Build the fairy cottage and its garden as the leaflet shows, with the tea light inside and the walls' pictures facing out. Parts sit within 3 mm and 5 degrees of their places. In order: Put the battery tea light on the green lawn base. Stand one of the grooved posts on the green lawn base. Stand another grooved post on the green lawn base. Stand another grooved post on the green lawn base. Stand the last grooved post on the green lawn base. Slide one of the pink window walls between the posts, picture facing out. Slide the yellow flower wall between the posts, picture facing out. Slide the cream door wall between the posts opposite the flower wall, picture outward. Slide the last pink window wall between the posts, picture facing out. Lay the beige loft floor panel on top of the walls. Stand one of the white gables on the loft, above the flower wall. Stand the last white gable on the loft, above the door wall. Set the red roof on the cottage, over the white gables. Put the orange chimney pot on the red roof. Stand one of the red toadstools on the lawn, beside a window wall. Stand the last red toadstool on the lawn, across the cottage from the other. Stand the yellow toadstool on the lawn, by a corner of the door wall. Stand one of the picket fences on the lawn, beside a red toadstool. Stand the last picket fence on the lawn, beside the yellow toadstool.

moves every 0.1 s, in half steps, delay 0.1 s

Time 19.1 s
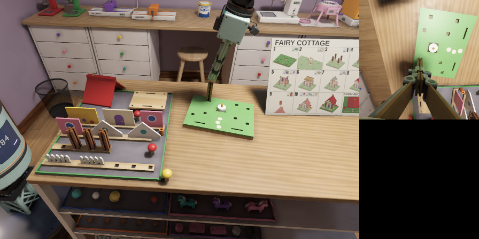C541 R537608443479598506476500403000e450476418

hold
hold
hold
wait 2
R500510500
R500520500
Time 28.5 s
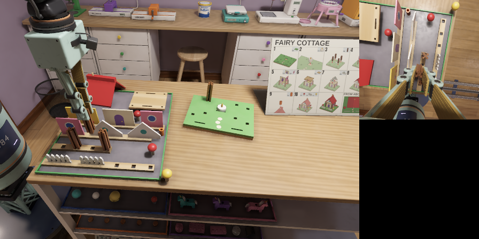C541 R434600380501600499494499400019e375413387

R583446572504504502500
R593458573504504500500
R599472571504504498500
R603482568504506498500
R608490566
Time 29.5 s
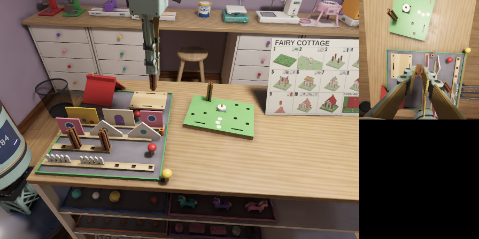C541 R485584415497600499486498401019e397424403

R617516547
R619518545502504494500
R619522541502504494500
R620526537502504494500
R620532531502504494500
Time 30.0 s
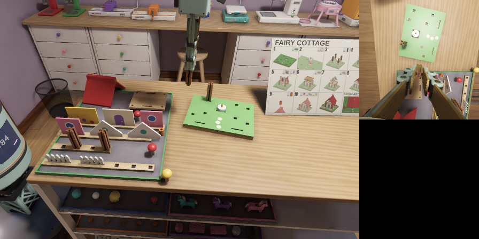C541 R516587427496600499482498402019e419441411

R620536527502506494500
R619544523
R615550518500504494500
R609558512500504494500
R596564509500504494500
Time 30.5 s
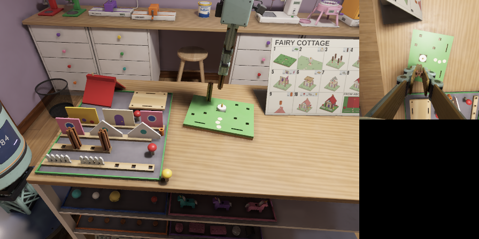C541 R547596434496600500478499402019e443466415

R574566505503504492500
R550560504
R526546502
R512536503
R502520500
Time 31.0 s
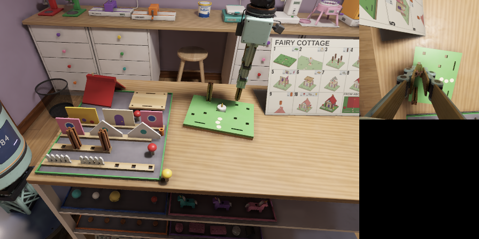C541 R564610436498600500476500403019e456487417

hold
hold
hold
hold
hold
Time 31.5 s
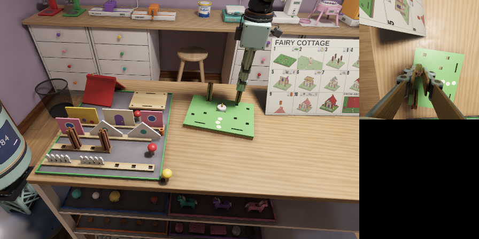C541 R564613436499600500475500403019e456486417

R502508500498500500500
R502512498
R500514500498500500500
R500508500
R500508500
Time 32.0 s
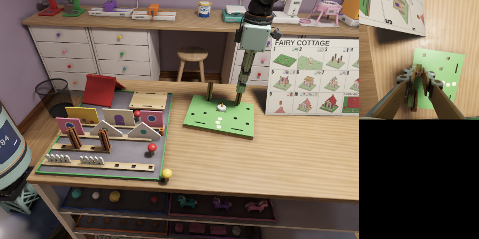C541 R565615436499600499476499403019e457488417

R500510498
R500510500
R500508500
R500508500
R500508500
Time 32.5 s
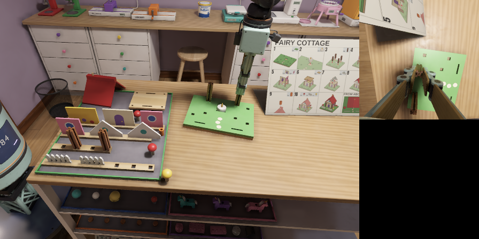C541 R565617436499600499476499403019e457489417

hold
hold
R500506500500500500512
hold
hold
hold
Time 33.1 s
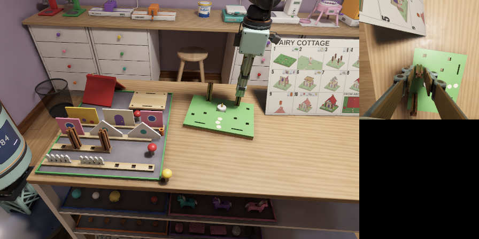C541 R565619436499600499476499403031e458489417

hold
hold
R500482500
R500466500
R500452500
R498452498
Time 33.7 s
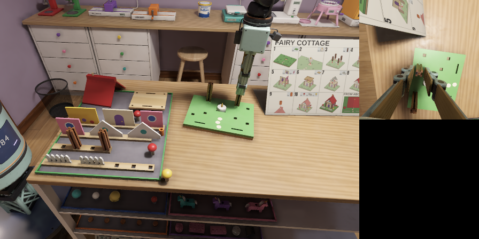C541 R565615436499600499476499403032e457488417

R482456493
R465464485
R440468476500498502500
R416468464500498502504
R399468457500496504500
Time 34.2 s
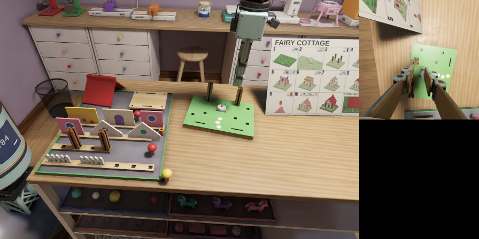C541 R557604433500600499476499403032e450475415

R391472454
R387480454500496506500
R385482452500494506500
R385486452499494508500
R385486452499496508500
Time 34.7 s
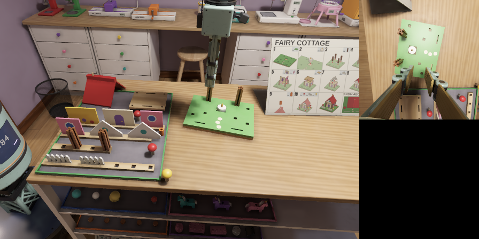C541 R528598420500600500480500402036e430450408

R385490452499496508500
R385492452499496508500
R385496452499494508500
R385496452499494508500
R385498450499496508500
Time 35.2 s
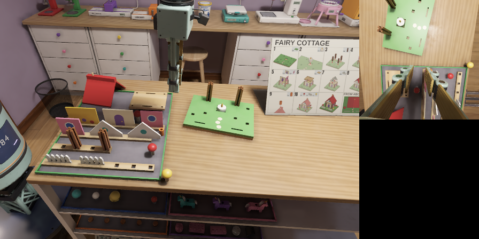C541 R497596407498600500484500401036e410433400

R385500452499496508500
R385504452499496508500
R385504452499496508500
R385506452499494508500
R387508452497494508500
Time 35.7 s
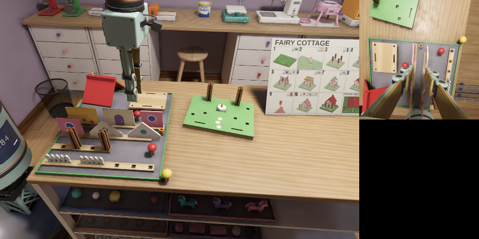C541 R465596394496600501488501401036e392421393

R387512450497496508500
R387516452497496508500
R391520454499496508500
R401522457498496506500
R418526464498496506500
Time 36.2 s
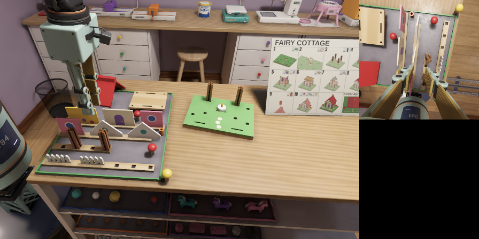C541 R435600382494600502493501400036e378415386

R436526473
R461526483
R481522491
R496514498
hold
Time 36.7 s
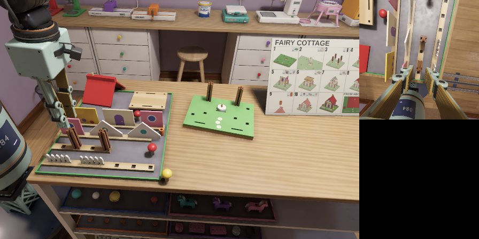C541 R420606375493600501495501400036e377415382

R500500500
hold
hold
hold
R500512500
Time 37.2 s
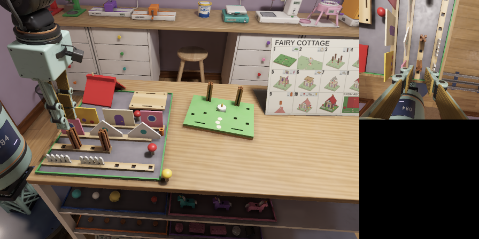C541 R419607375491600501495500400036e379415382

R500524500
R500532500
R498534502
R500534502
R502532500
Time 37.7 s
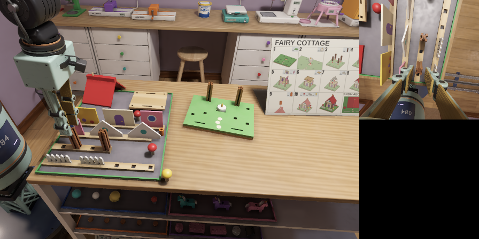C541 R419615375491600501495500400036e386419381

R500524500
R500516500
R498506500
hold
hold
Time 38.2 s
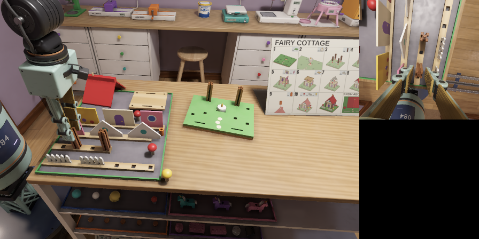C541 R419619375491600500495500400036e393422380

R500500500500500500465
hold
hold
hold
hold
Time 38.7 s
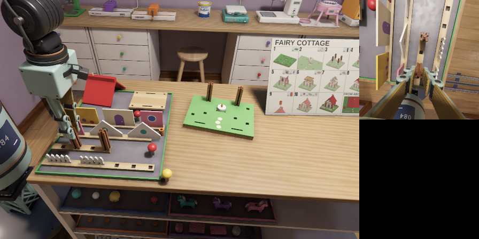C541 R419619375491600500495500400020e393422380

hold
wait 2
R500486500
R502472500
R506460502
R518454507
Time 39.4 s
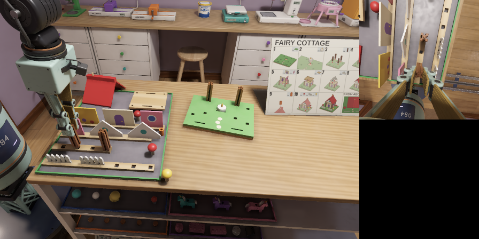C541 R420615375492600500495500400019e389420381

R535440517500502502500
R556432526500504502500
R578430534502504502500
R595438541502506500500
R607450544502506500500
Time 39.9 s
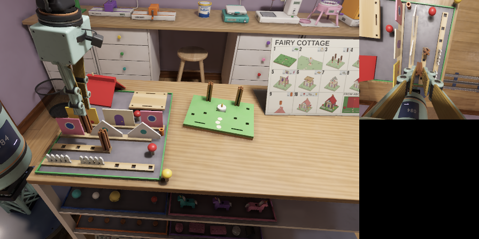C541 R434598381491600500492499400020e378415386

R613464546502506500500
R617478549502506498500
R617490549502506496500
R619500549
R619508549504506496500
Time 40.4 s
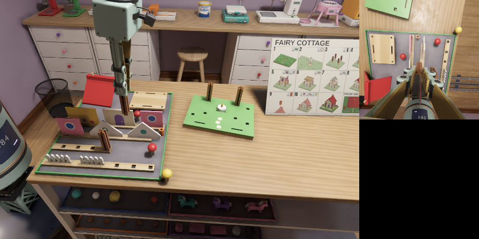C541 R464590394489599500486498401019e390420393

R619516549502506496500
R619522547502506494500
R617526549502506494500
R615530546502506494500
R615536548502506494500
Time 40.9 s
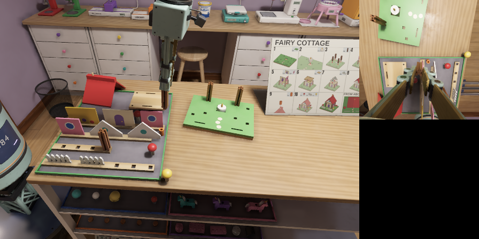C541 R496594407489599501481499402019e412434399

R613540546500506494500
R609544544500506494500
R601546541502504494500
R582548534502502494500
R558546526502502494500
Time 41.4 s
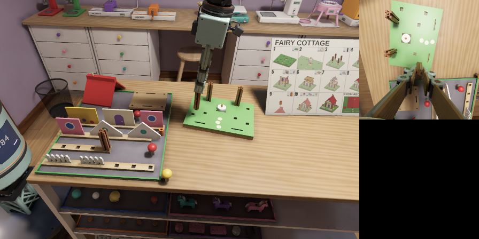C541 R524605418488599501476498403019e434454406

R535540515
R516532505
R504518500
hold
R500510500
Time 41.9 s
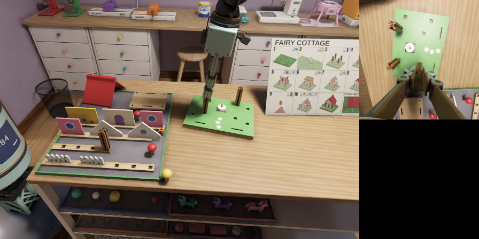C541 R531611421491600502476500403020e441462408

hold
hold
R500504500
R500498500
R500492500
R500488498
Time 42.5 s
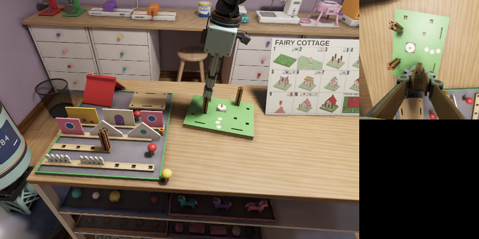C541 R531611421491600502476500403019e441462408

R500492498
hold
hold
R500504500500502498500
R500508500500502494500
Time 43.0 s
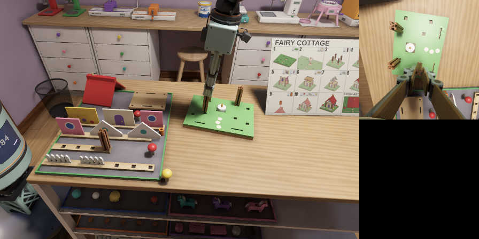C541 R531609421491600502476500403019e440461407

R500510498
R500508498
R500508500
R500508500
R500510500
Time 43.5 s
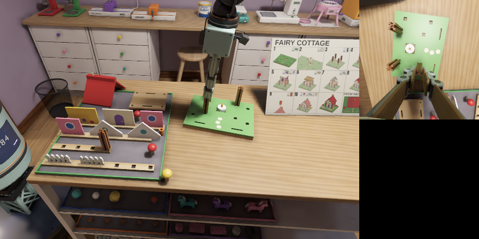C541 R531612421494600503475501403019e439460407

R500510500
R500508500
R500506500
R500504500
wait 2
R500504500500500500511
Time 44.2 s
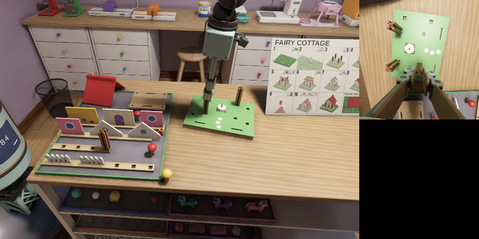C541 R531614421494600503475501403019e440461407

hold
hold
hold
hold
hold
